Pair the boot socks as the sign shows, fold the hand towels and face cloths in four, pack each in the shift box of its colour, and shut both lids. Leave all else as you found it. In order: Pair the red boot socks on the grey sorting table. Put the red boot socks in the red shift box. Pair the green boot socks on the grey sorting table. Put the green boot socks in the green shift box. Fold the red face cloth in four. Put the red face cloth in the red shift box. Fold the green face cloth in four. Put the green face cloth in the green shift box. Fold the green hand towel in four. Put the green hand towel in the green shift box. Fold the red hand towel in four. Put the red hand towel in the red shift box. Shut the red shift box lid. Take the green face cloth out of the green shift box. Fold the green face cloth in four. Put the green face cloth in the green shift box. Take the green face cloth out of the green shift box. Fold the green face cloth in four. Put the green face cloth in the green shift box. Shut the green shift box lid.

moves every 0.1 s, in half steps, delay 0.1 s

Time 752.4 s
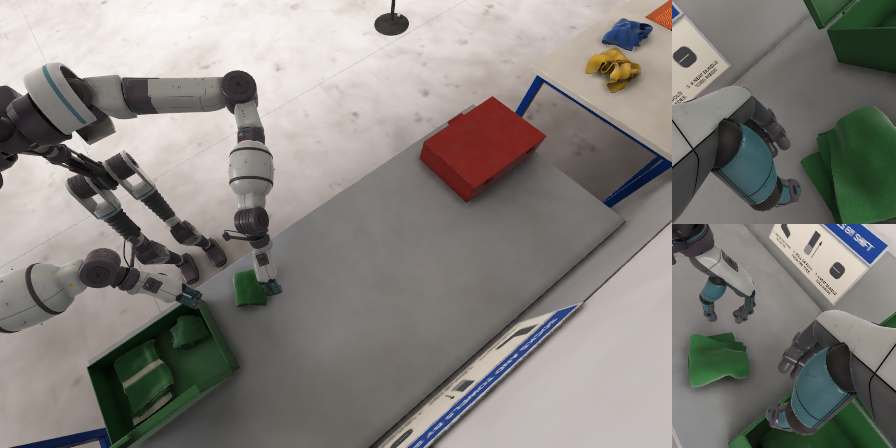C565 R361740308504600500591497458045t521525654i530591655m506591655e231668268 L419774327502600493463508593043t521474653i530410655m506411655e401693466

R473494488501524506500 L485508490508480501500
R481498491499518504500 L489508492506486501500
R487500494499512504500 L491506493504490501500
hold
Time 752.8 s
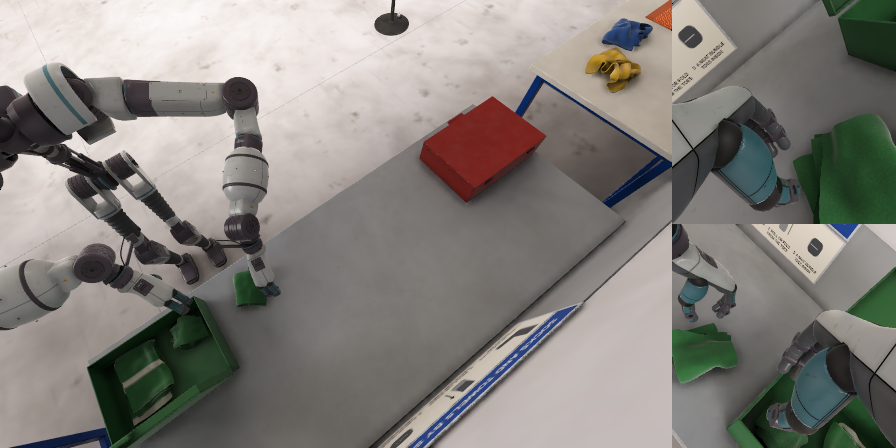C565 R356739306501600500584499445045t521525654i530591655m506591655e231667268 L417776325501600497453503588043t521474653i530410655m506411655e402695462

R498502502500502502500
hold
R500500500 L498500500
hold
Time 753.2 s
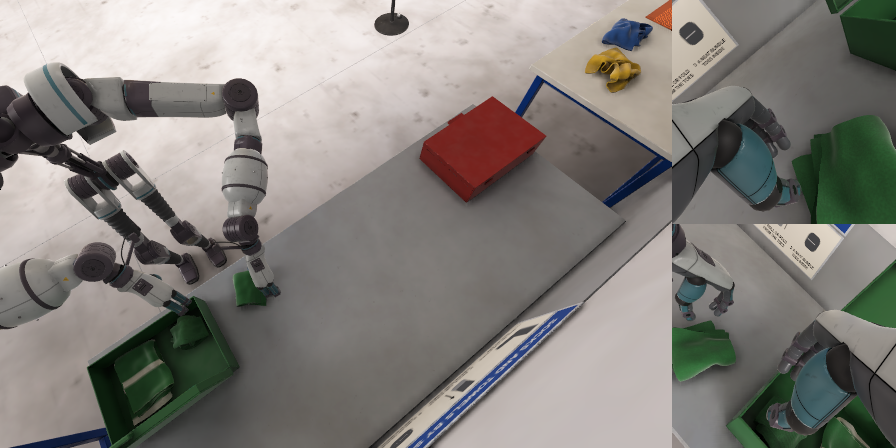C565 R356739306500600500583500445045t521525654i530591655m506591655e231667268 L416776325502600497452503588043t521474653i530410655m506411655e402696462

hold
hold
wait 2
L496512499500502500500
L494522497500506500500
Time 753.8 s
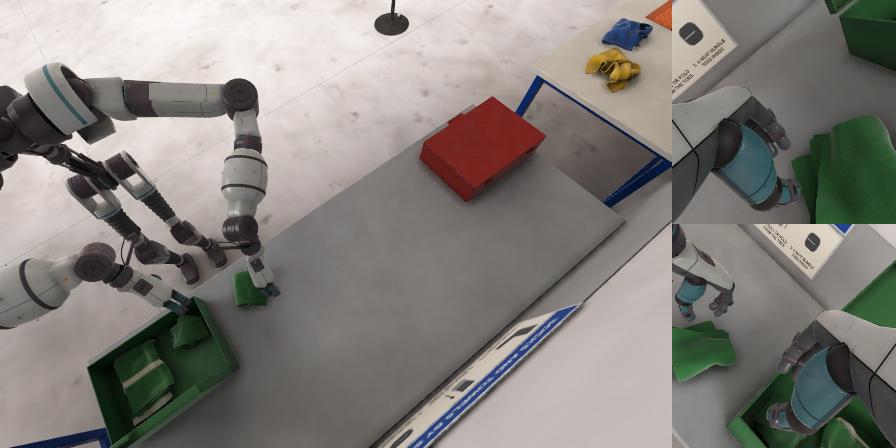C565 R356739306500600500583500445045t521525654i530591655m506591655e231667268 L416776325502600497453503588043t521474653i530410655m506411655e402696462

L494526497500506500500
L494522497500506500500
L494524499500506500500
L494522499500506500500
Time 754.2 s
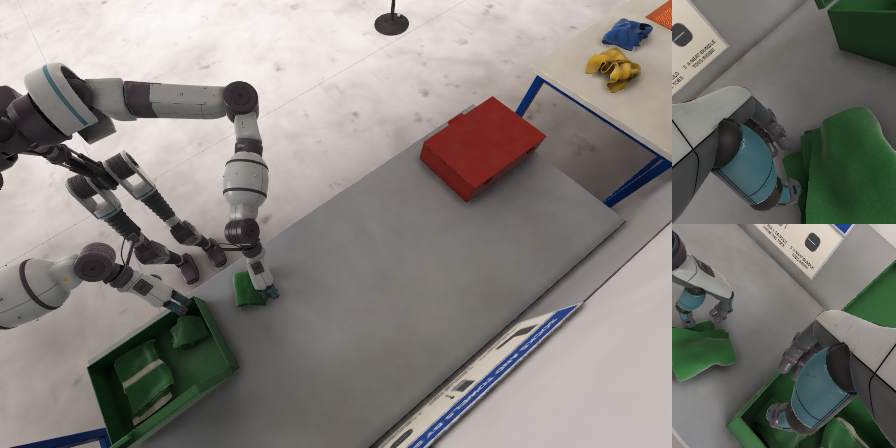C565 R356739306500600500583500445045t521525654i530591655m506591655e231667268 L415782324501600498457503590043t521474653i530410655m506411655e401698461

L496514499
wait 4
L502500500
hold
hold
hold
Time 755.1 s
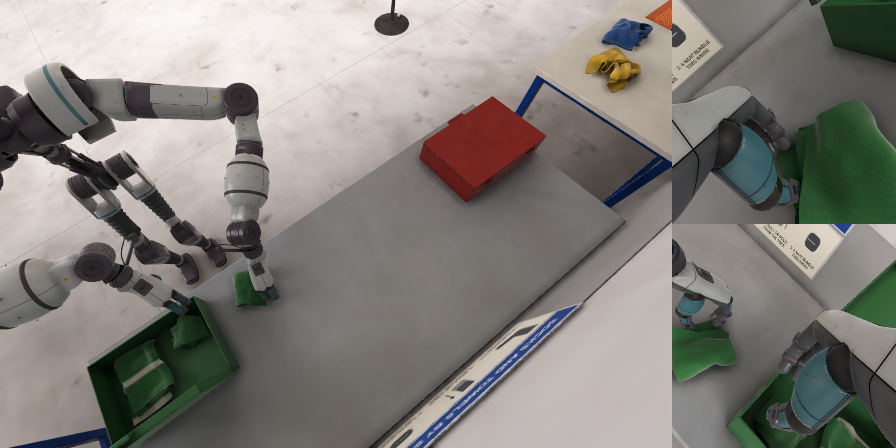C565 R356739306500600500583500445045t521525654i530591655m506591655e231667268 L414783324501600497458503591043t521474653i530410655m506411655e401698460

L500502500
L500504500
L500506500
L500508500
L500508500
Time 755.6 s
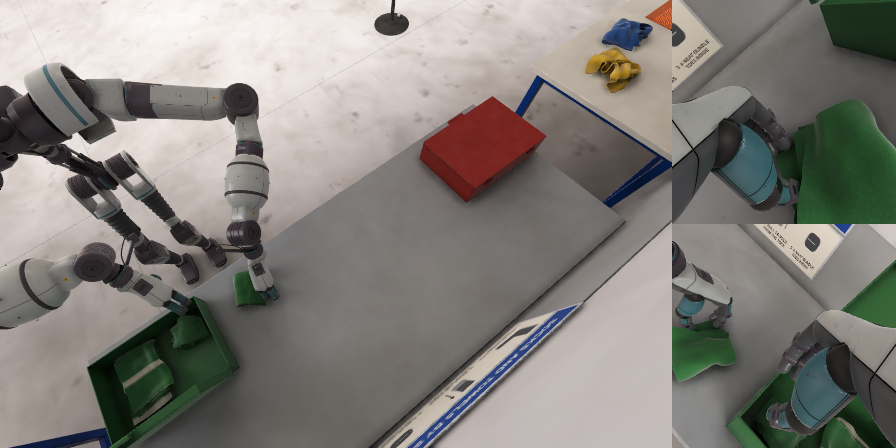C565 R356739306500600500583500445045t521525654i530591655m506591655e231667268 L414784324501600497458503591043t521474653i530410655m506411655e401699460

L500508500
L500510500
hold
Lt500499500
hold
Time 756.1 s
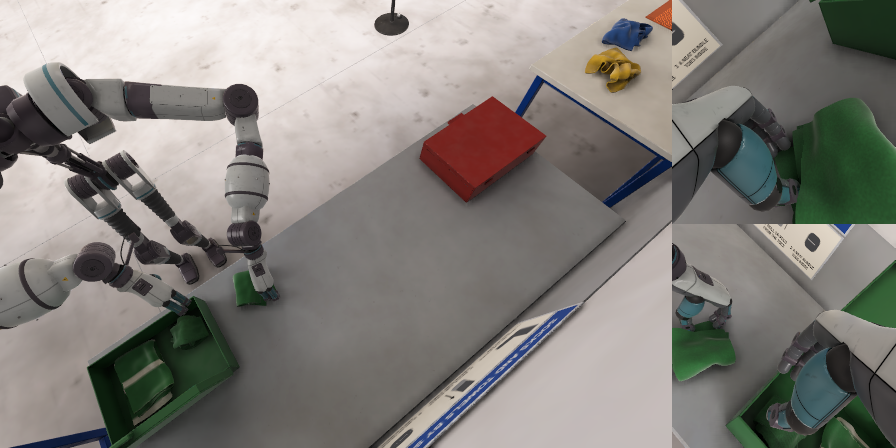C565 R356739306500600500583500445045t521525654i530591655m506591655e231667268 L414785324501600498458503591042t521473653i530410655m506411655e401699460

L502506500500500500500
hold
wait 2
L500506500t500497500i500504500m500504500
L500506498t500496500i500505500m500505500
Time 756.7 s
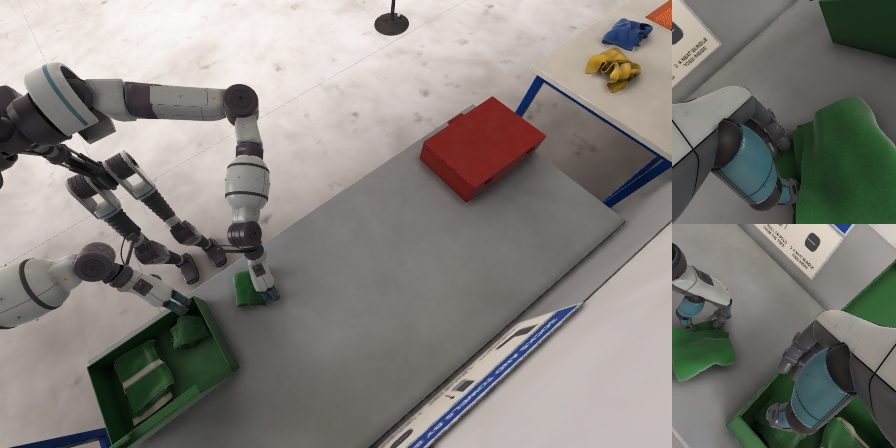C565 R356739306500600500583500445045t521525654i530591655m506591655e231667268 L414785324501600498458502591041t521473653i530411655m506411655e401699460

Li500505500m500505500
L503508496t500495500i500506500m500505500
Li500506500m500505500
L503508496t501499500i500506500m500505500
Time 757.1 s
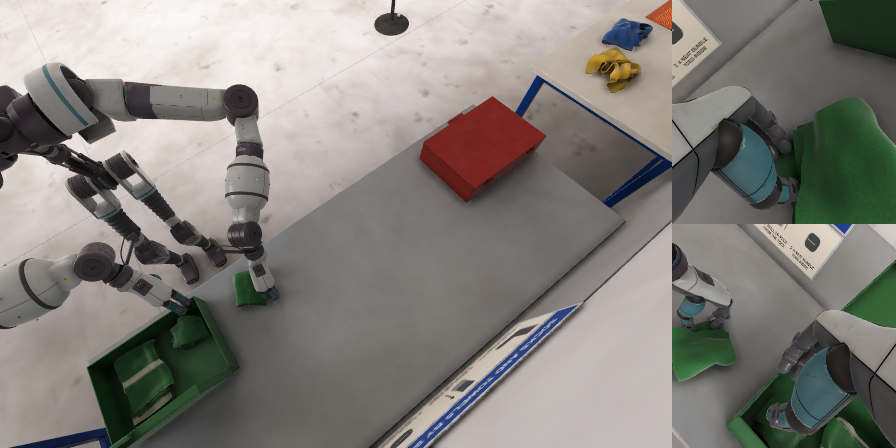C565 R356739306500600500583500445045t521525654i530591655m506591655e231667268 L415785324501600498458502591033t521471653i530418655m506418655e401700459

L501508494i500506500m500505500
L501508494i500506500m500505500
L503506494i500506500m500505500
Li500506500m500505500
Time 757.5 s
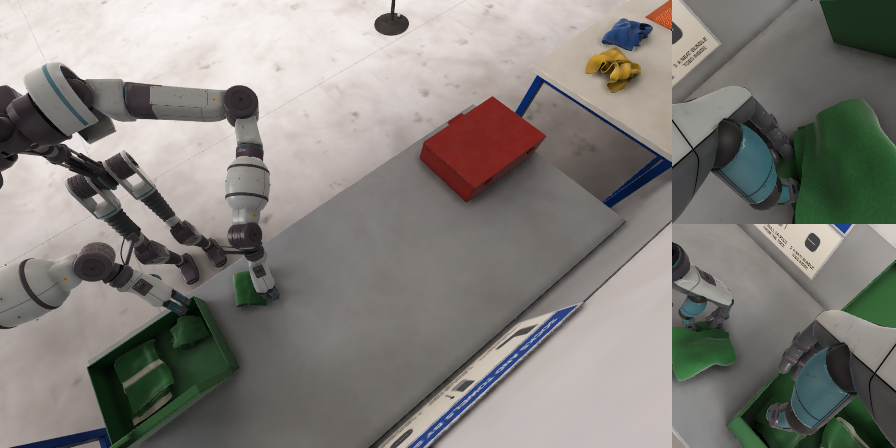C565 R356739306500600500583500445045t521525654i530591655m506591655e231667268 L415785323501600498458502591029t521474654i530425655m506424655e401700459

L501508496i500506500m500505500
L501508496i500507500m500505500
L503506494i500507500m500505500
Li500507500m500505500
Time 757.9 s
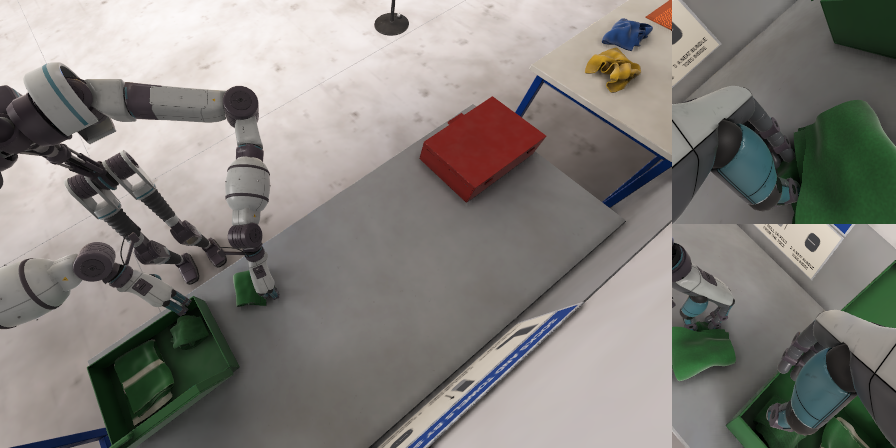C565 R356739306500600500583500445045t521525654i530591655m506591655e231667268 L415785323501600498458502591023t521474654i530432656m506430655e401700458

L503508496i500508499m500505500
L503508496m500505500
Lm500505500
Lt501488499i500504499m500502499
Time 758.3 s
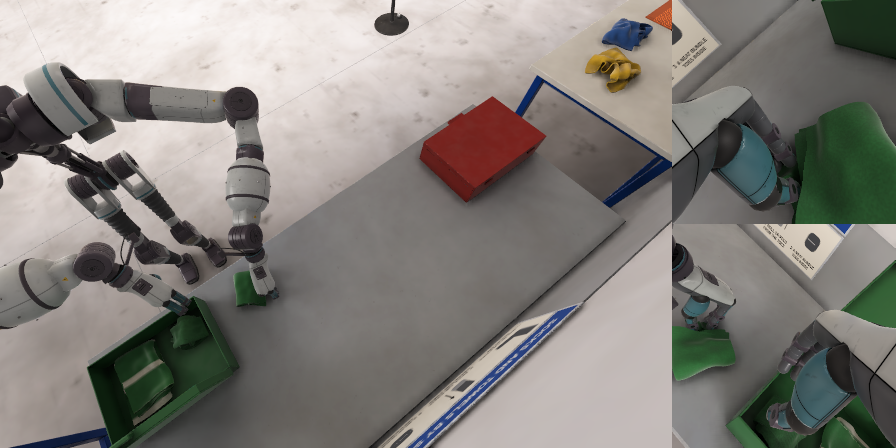C565 R356739306500600500583500445045t521525654i530591655m506591655e231667268 L415785322501600498458502591016t521474654i530441654m506436655e401700457

Lt502476495i499510496m500504497
Lt503465490i499516492m501508495
Lt504467489i499517491m501509495
Lm501507497
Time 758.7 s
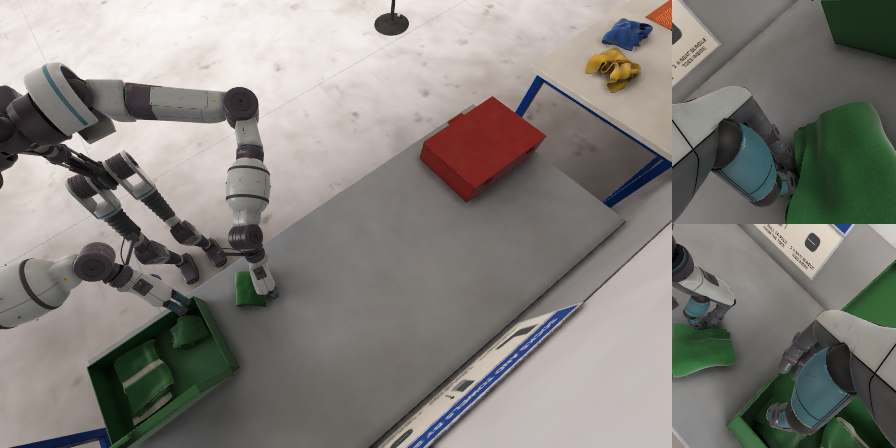C565 R356739306500600500583500445045t521525654i530591655m506591655e231667268 L415786322501600498458502591001t521463652i529442653m507442651e401700457

Lm500505498
Lt503470490m500506498
hold
Lm500506497
Lt503470490m500507497
L504498499
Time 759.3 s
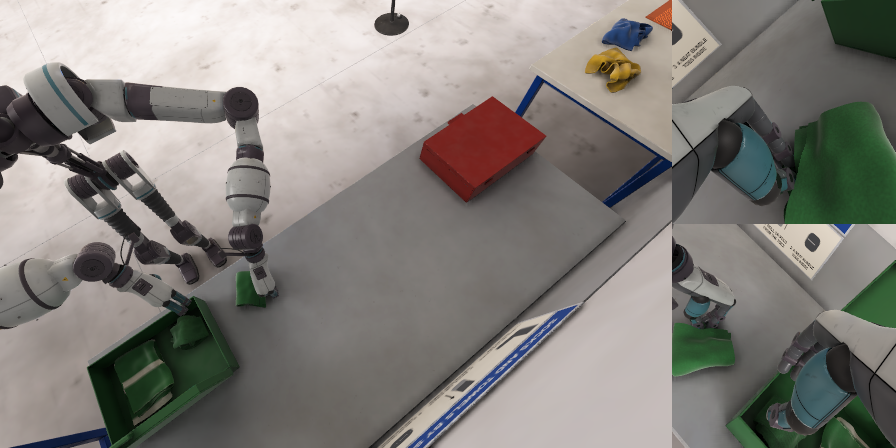C565 R356739306500600500583500445045t521525654i530591655m506591655e231667268 L415786322501600498458502591000t521462652i530441654m506443652e401700457

L508486499t503469489
L514470500500498500500
L518452500500494500500
L520444503500494500500
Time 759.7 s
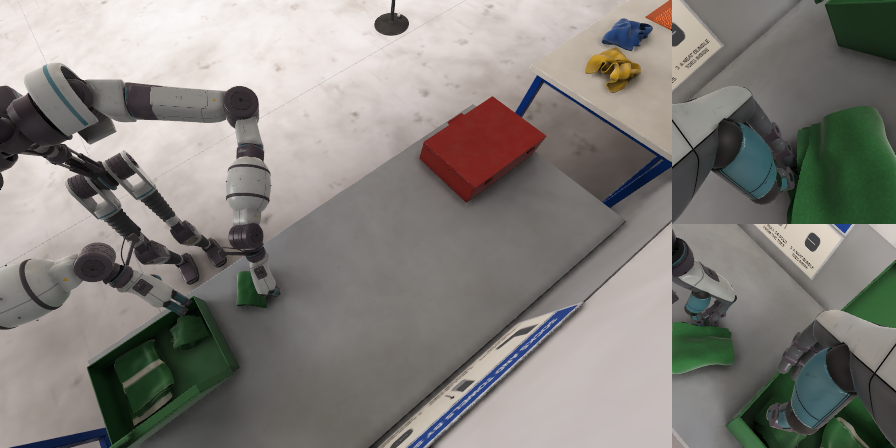C565 R356739306500600500583500445045t521525654i530591655m506591655e231667268 L418781322501600498457502590000t521461652i530440654m505444652e402698458

L520442503500494502500
L522442503502492502500
L524444503502492500500
L522448505502494500500
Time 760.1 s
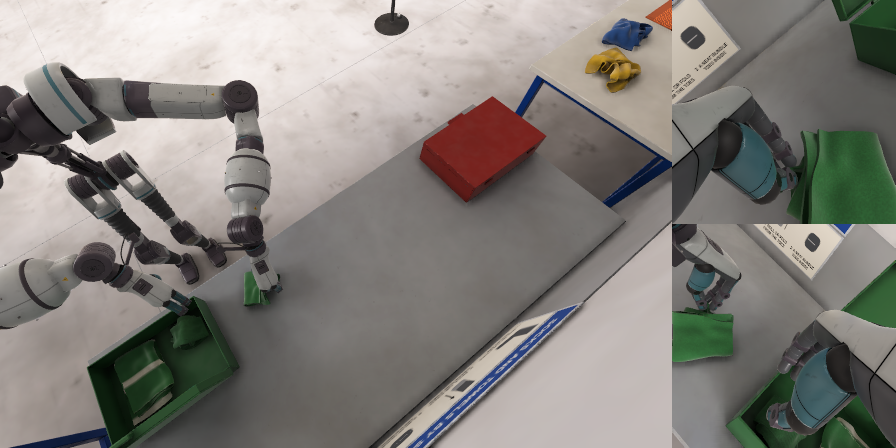C565 R356739306500600500583500445045t521525654i530591655m506591655e231667268 L422769322500600498452502588000t521461652i530440654m505444652e402694460

L520452505502494502500
L516462504502494502500e504480501
L510474503502496500500
L506482501
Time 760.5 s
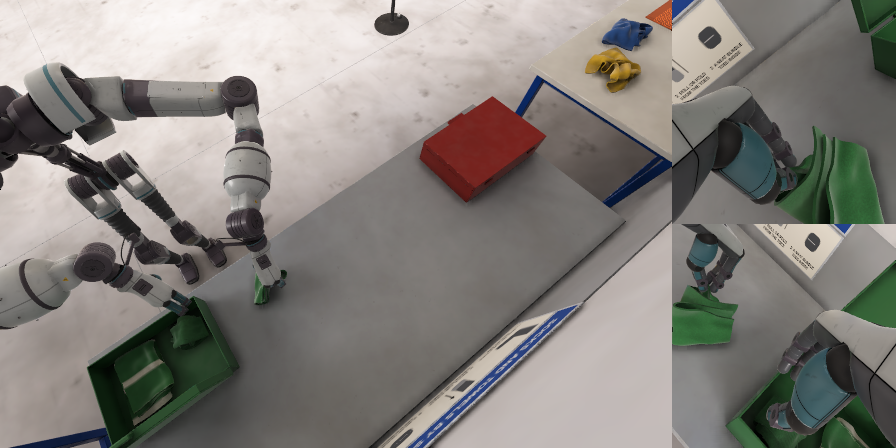C565 R356739306500600500583500445045t521525654i530591655m506591655e231667268 L426759323500600499449500586000t521461652i530440654m505444652e403690460

hold
L502498500
hold
hold
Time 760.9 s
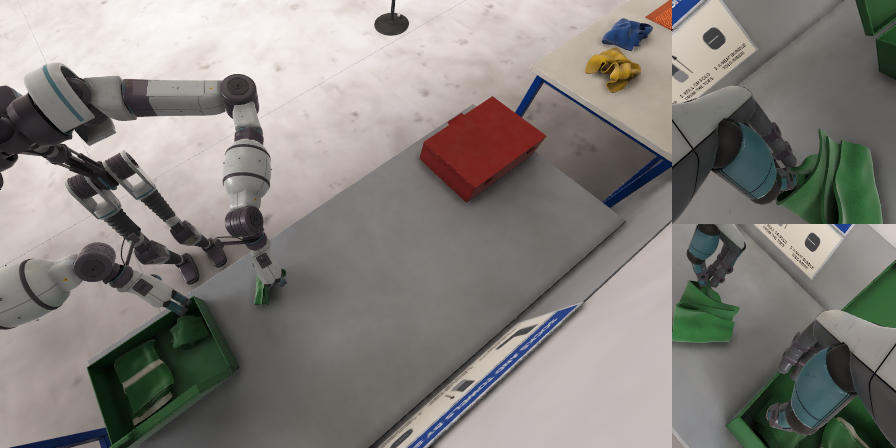C565 R356739306500600500583500445045t521525654i530591655m506591655e231667268 L427758324500600500448500586000t521461652i530440654m505444652e403690460

hold
hold
hold
hold
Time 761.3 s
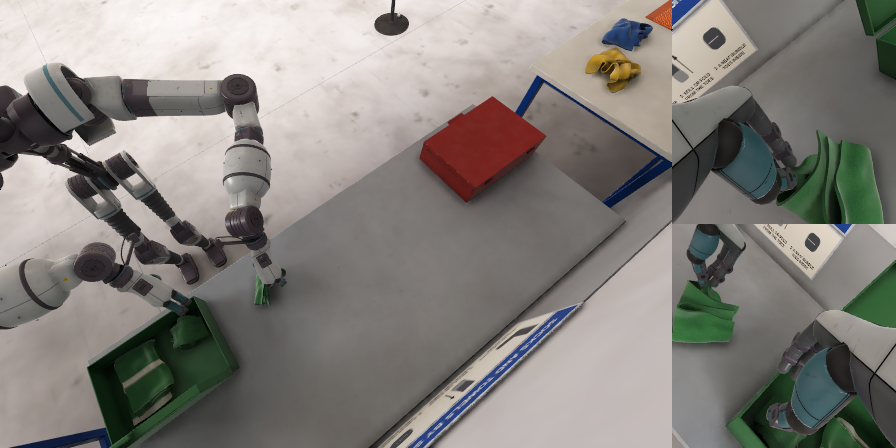C565 R356739306500600500583500445045t521525654i530591655m506591655e231667268 L427758324500600500448500586000t521461652i530440654m505444652e403690460

hold
L504490503
L508476503500498500500
L512462502500496500500
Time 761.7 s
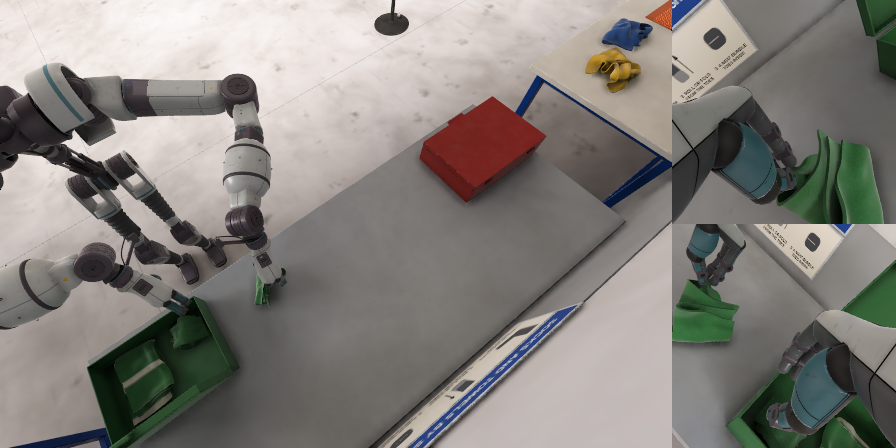C565 R356739306500600500583500445045t521525654i530591655m506591655e231667268 L428755324500600500448500585000t521461652i530440654m505444652e403689461

L514456502
L518454502502498500500
L520454501502496500500
L520454499
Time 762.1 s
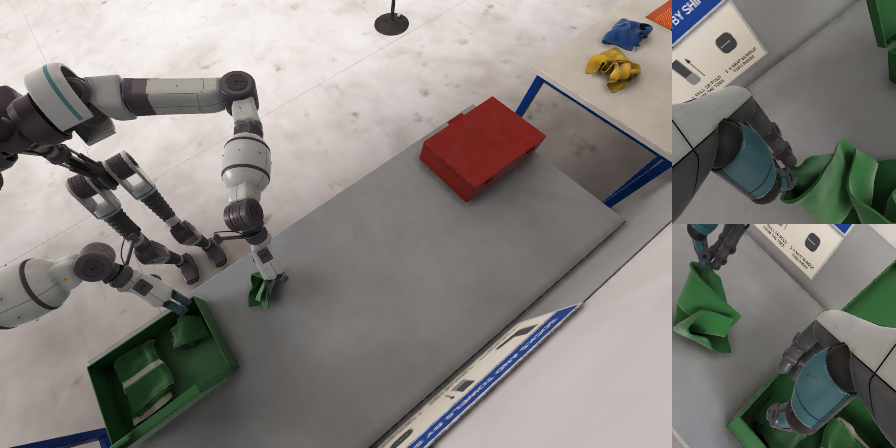C565 R356739306500600500583500445045t521525654i530591655m506591655e231667268 L431746324500600500446500584000t521461652i530440654m505444652e403687461

L522454501500498500500
L524454501500496500500
L526456501500496500500
L526458499500496500500e503482492
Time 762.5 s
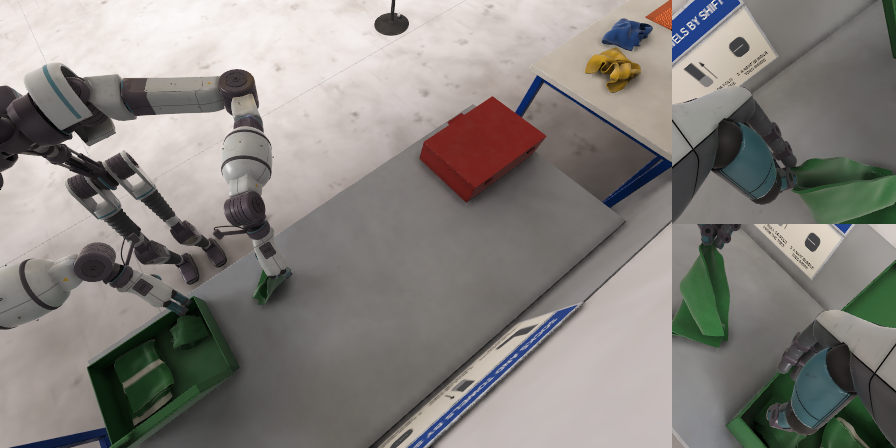C565 R356739306500600500583500445045t521525654i530591655m506591655e231667268 L436736324500600500444500583000t521461652i530440654m505444652e404685460

L529458498t504470489
L531458496500496500500
L531462496
L529466496500496500500
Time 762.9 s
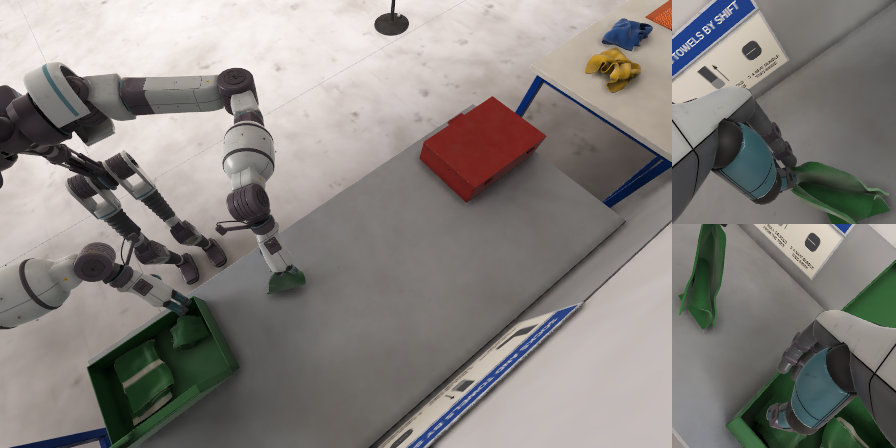C565 R356739306500600500583500445045t521525654i530591655m506591655e231667268 L443727324499600500442500581000t521461652i530440654m505444652e405682457

R500500500 L525470495
L518478498500498498500
L514486500
L508492499
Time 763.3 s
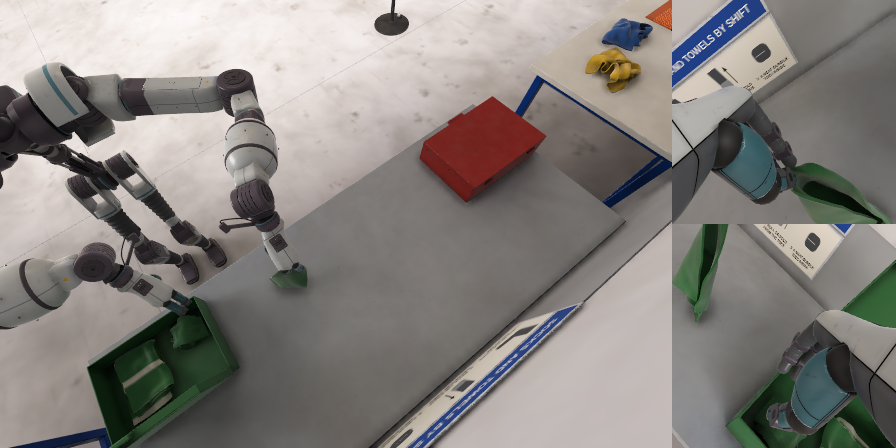C565 R356739306500600500583500445045t521525654i530591655m506591655e231667268 L447722323500600500441500580000t521461652i530440654m505444652e405681455

hold
hold
hold
hold
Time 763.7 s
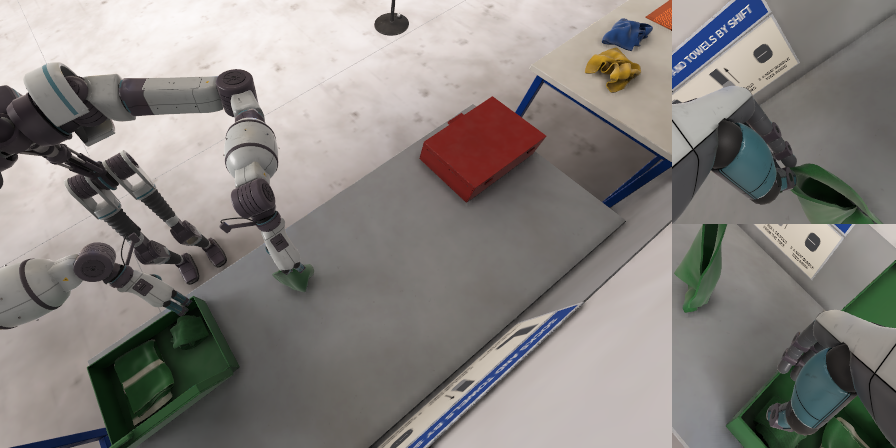C565 R356739306500600500583500445045t521525654i530591655m506591655e231667268 L447722323500600500441500580000t521461652i530440654m505444652e405681455

hold
hold
hold
hold
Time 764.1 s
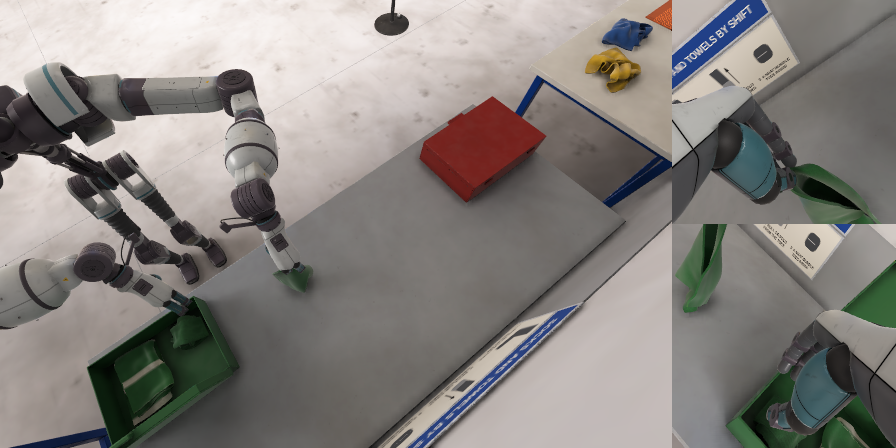C565 R356739306500600500583500445045t521525654i530591655m506591655e231667268 L447722323500600500441500580000t521461652i530440654m505444652e405681455

hold
hold
hold
hold
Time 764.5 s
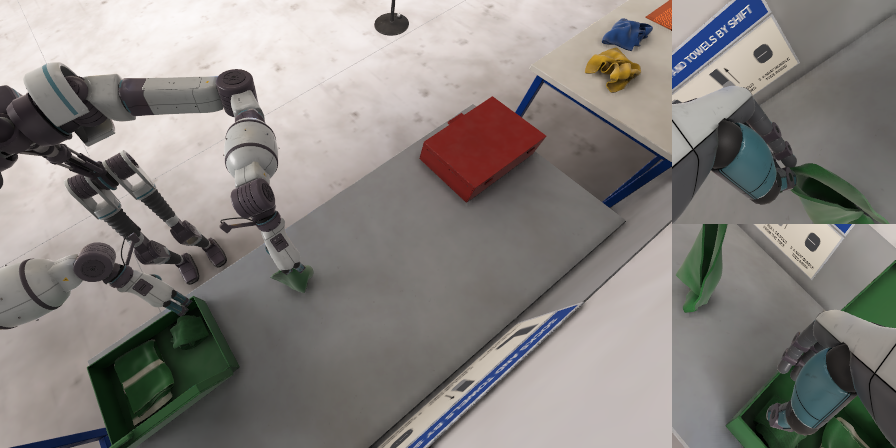C565 R356739306500600500583500445045t521525654i530591655m506591655e231667268 L447722323500600500441500580000t521461652i530440654m505444652e405681455

hold
hold
hold
hold
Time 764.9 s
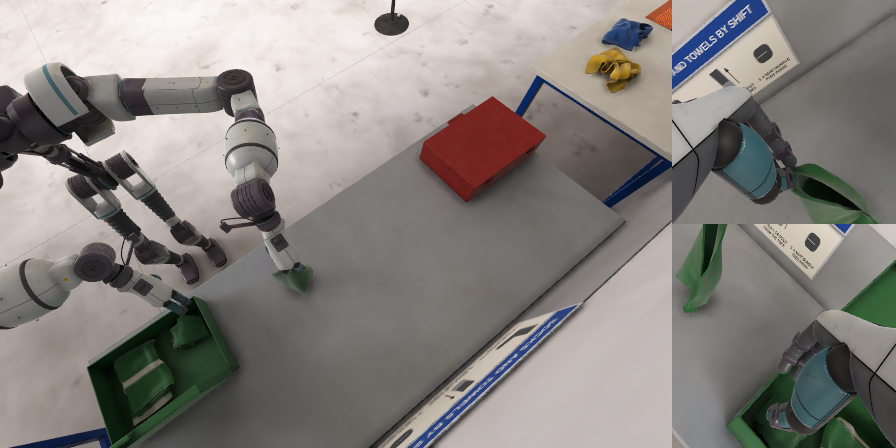C565 R356739306500600500583500445045t521525654i530591655m506591655e231667268 L447722323500600500440500580000t521461652i530440654m505444652e405681455

hold
hold
hold
hold
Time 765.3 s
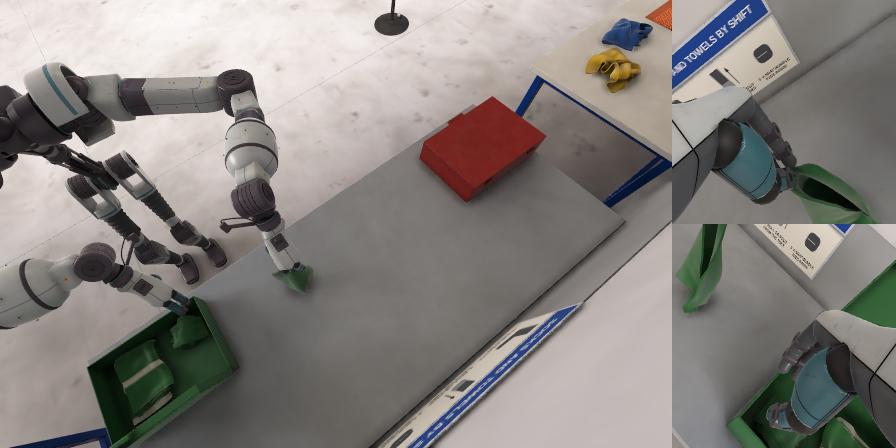C565 R356739306500600500583500445045t521525654i530591655m506591655e231667268 L447722323500600500440500580000t521461652i530440654m505444652e405681455

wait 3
R498500500 L498500500
B500501500
R496500499 L496500499 B501502500
R494500499 L496500499 B501503500
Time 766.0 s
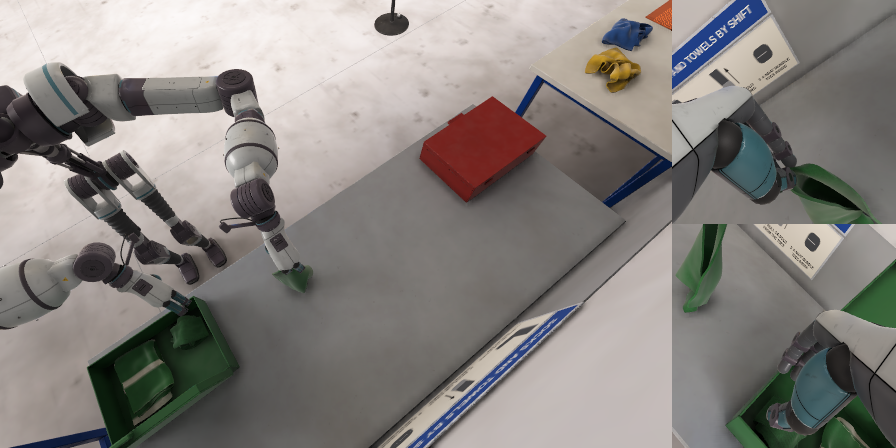C565 R356739306500600500583500445045t521525654i530591655m506591655e231667268 L447722323500600500441500580000t521461652i530440654m505444652e405681455

R494500497 L494502497 B501503500
R494500497 L492500497 B501503500
R492500497 L490498497 B502504501
R488500496 L490498497 B502505501
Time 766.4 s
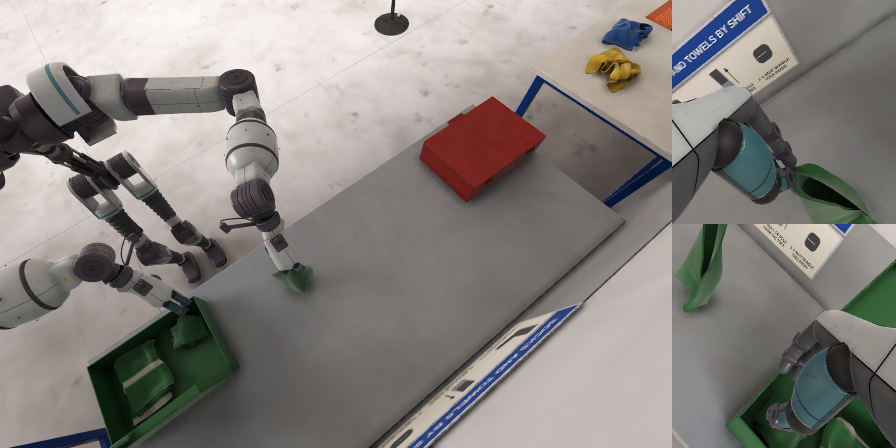C565 R356739306500600500583500445045t521525654i530591655m506591655e231667268 L447722323500600500440500580000t521461652i530440654m505444652e407681456

R488502496 L490502497 B502505500
R488502496 L488502496 B502506500
R486500496e486492496 L487500494 B502506500
R484498496 L485500494 B502507501
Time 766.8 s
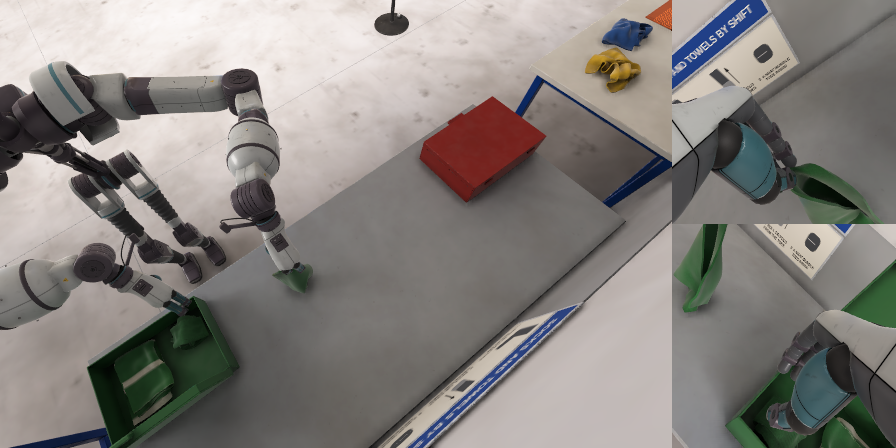C565 R356740305500600500583500445045t521525654i530591655m506591655e231667268 L447722323500600500440500580000t521461652i530440654m505444652e409681456

R482498496 L483500494 B502508501
R482500496 L483500494 B503508501
R483500494 L483500494 B503508500
R481500491 L481500493 B503509500
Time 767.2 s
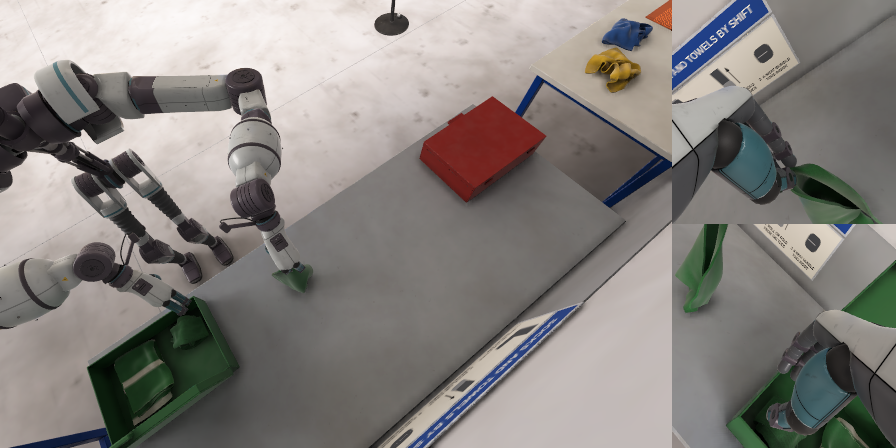C565 R356740305500600500583500445045t521525654i530591655m506591655e231667268 L447722323500600500440500580000t521461652i530440654m505444652e413681457

R479500493 L479500491e501496496 B503510500
R478500495 L479500493e501496496 B504510501
R479500493500502500500 L477500493e501496494 B504511501
R477502493 L477502491 B504511501
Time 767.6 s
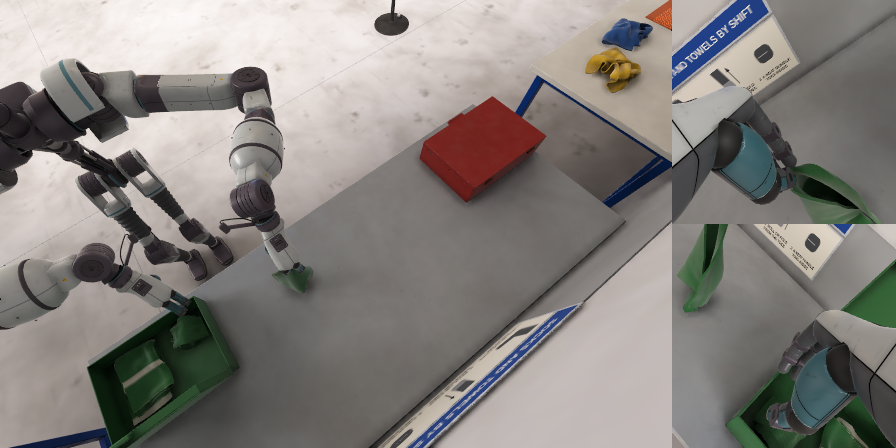C565 R356739305500600500583500445045t521525654i530591655m506591655e230667268 L447722323500600500440500580000t521461652i530440654m505444652e417681458

R475500493 L475500491 B504512501
R473500490 L475498491 B504512501
R473500492e472494496 L473498490500502500500 B504512501
R473500492e472492496 L473500490 B504513501
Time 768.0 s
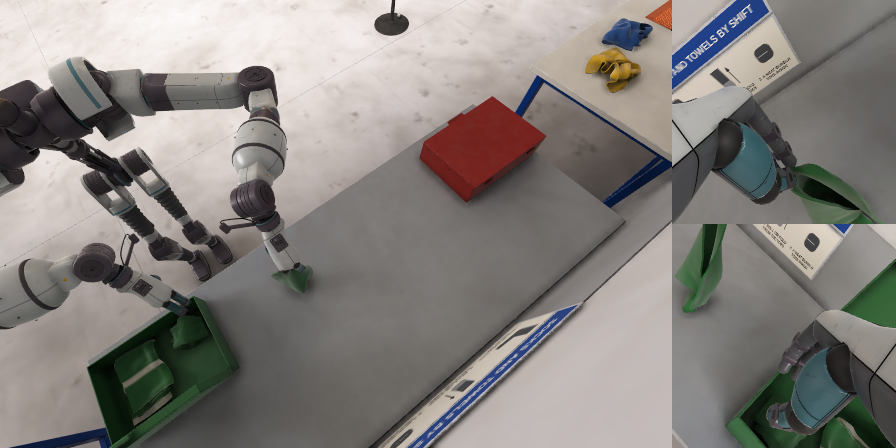C565 R356740306500600500583500445045t521525654i530591655m506591655e230667268 L447722323500600500440500580000t521461652i530440654m505444652e422681458

R473498490 L471500490 B504513501
R473500492 L471500490 B505514501
R469500490 L471500490 B505514501
R469500490 L471500490 B505514501
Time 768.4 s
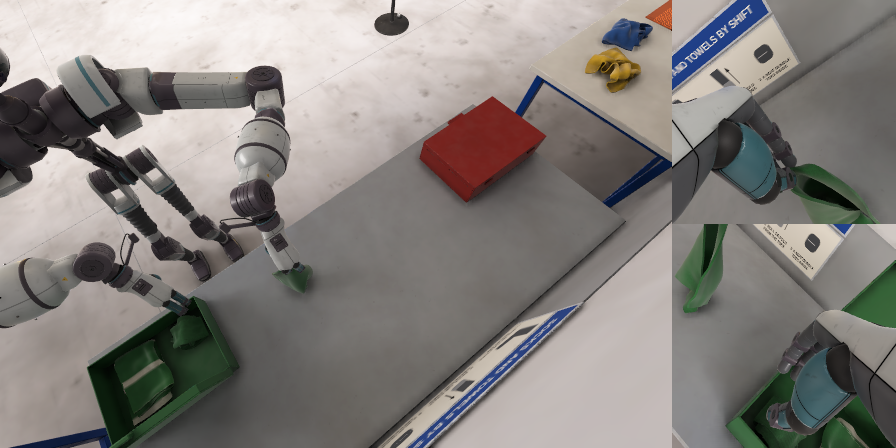C565 R356739306500600500583499445045t521525654i530591655m506591655e230666269 L447722323500600500440500580000t521461652i530440654m505444652e429682459

R469500490 L469500490 B505515501
R467500492e468494500 L467498488 B505515501
R467500490 L467500488e502496486 B505515501
R467500490 L467502490 B505515501
